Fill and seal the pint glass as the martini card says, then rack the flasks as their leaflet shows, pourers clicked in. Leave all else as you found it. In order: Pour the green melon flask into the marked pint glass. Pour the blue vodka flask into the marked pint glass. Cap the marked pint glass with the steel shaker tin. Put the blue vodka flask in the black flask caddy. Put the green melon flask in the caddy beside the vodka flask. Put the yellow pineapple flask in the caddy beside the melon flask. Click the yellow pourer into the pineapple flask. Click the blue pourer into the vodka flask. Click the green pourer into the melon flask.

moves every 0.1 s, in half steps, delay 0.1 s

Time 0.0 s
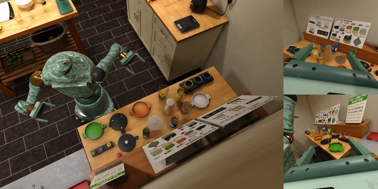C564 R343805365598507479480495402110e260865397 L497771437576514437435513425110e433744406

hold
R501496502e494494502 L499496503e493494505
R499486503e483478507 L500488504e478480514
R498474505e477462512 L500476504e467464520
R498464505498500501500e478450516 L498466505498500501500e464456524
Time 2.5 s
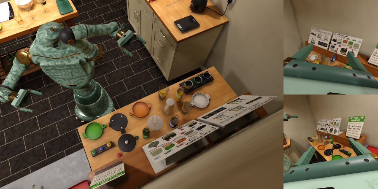C564 R343756365598508480480494402110e248802409 L497722438576514437435513425110e399690435

Re493488503 Le501494502
R500498500502500499500 L500498500
hold
hold
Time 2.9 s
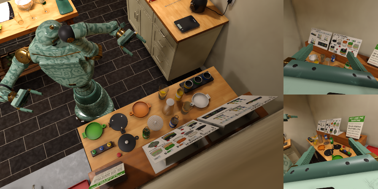C564 R343755365598508480480495402110e247799411 L497721439576514437435512425110e400687436

hold
B501502502
B503510508
B505521517
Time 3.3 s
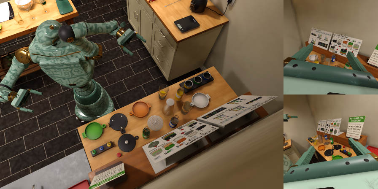C564 R344755364598507480481495402110e247799410 L498720439577513437436512424110e400687436

B508532527
B510542536
B512550542
B514557548
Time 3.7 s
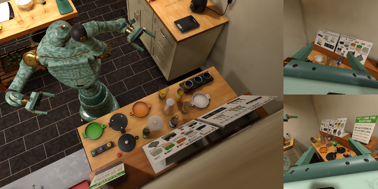C564 R365755362599507488488495401110e266799400 L513720448581514443442512420110e416687437

B514560551
B514563552
B514561550
B514558549
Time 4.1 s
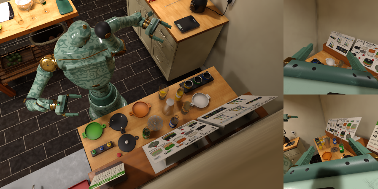C564 R414755361600508505505495400110e304799383 L545720471590514458456512411110e447687443

B512550543
B511544536
B509534528
B505522518
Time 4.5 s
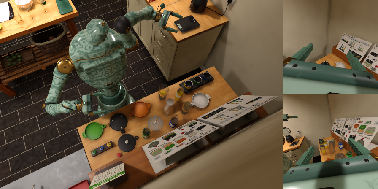C564 R449755366598508517517495402110e339799374 L566721491594514469467512406110e473687452

B503511509
hold
hold
hold
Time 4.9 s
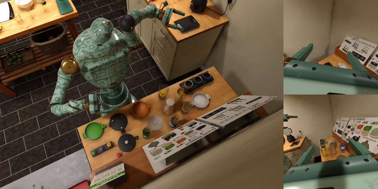C564 R455755367598507519520495402110e349799372 L569720495595513471470512405110e480687455

hold
hold
hold
hold
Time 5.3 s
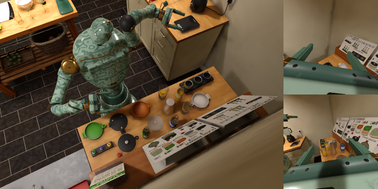C564 R455755367598508519520495402110e349799372 L569720495595514471470512405110e480687455

hold
hold
hold
R503498501501500497500
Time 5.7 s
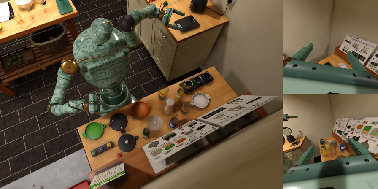C564 R455755367598508519519495402110e349799372 L569720495595514471470512405110e480687455

R510492502501498493500e506504500
R519488503503496486500e510504498
R528482504506494478500e516508498
R534480499508496473500e523512499
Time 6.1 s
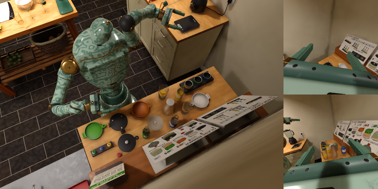C564 R458753368598500522521495402110e350799372 L569720495595514471470512405110e480687455

R539478495513500469500e528514499
R544478486517504467500e532518499
R549484477521508467500e538518502
R553494465524514468500e540518503
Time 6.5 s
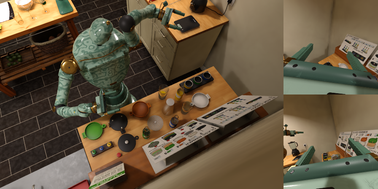C564 R467748366595475520521500402110e356802371 L569720495595514471470512405110e480687455

R559510454528524473500e543520504
R564532445531532481500e543520504
R568558439531536491500e545516505
R570586438532542504500e546516507
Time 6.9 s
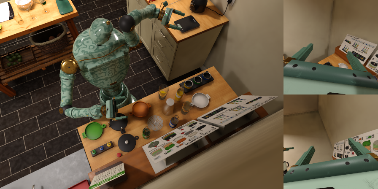C564 R481752355590456496505519402110e366806372 L569720495595514471470512405110e480687455

R567608448530544515500e546514507
R565634458527544528500e545510505
R555648471523542538500e544508507
R544656486517538547500
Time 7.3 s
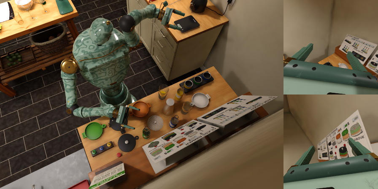C564 R495777344587472460471537412110e376810374 L569720495595514471470512405110e480687455

R530652500512532554500
R518648512508526555500
R506630519505520554500e534504508
R499616522502516551500e530500505
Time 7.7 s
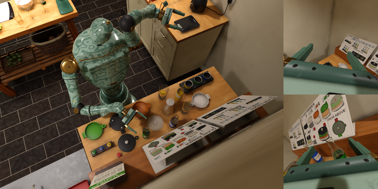C564 R501805343580503441442528423110e385812376 L569720495595514471470512405110e480687455

R492594523500512546500e528500504
R489572520500508537500e519500505
R491550515501506528500e515500505
R493530509499502518500
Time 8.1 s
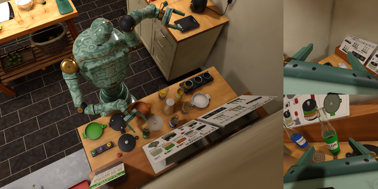C564 R500827347569529433429506430110e390812377 L569720495595514471470512405110e480687455

R498514505499500509500
R498504501
hold
hold
hold
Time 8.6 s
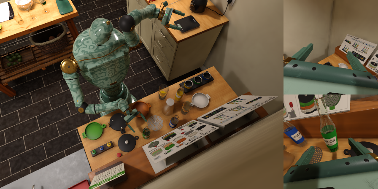C564 R499831349565534432428500431110e392813378 L569720495595514471470512405110e480687455

hold
R512502488500500500492
R527504476500500500480
R538508462
R546512455
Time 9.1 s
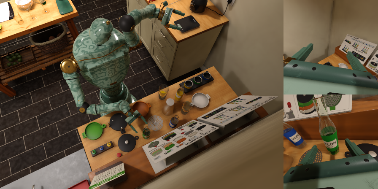C564 R503832345565534432428500431090e395811377 L569720495595514471470512405110e480687455

R546514455
R540516461
R531514470
R521512478502500499497
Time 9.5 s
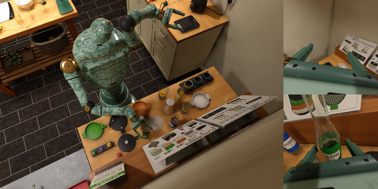C564 R513835335565534432428500431090e405807377 L569720495595514471470512405110e480687455

R512506486502500499497
R505500496500500500500
hold
R499500503
